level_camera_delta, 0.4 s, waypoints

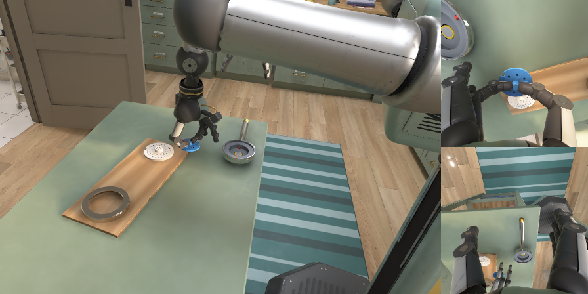R 110 388 1038, 1 100 0, 98 -1 -18, 126, tips 0 -75 145, 23 74 147, 0 74 147, -23 74 147. L -52 489 721, -1 100 -1, -69 -2 -73, 7, tips 0 15 128, 23 -79 145, 0 -10 130, -23 -79 144. Base. Camera 1364, 3 56 83, 100 -6 0

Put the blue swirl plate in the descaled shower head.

R500500500500501500500i500500500 L584501529501415501493t500485491i500500500m500525480r500499499 B500500500
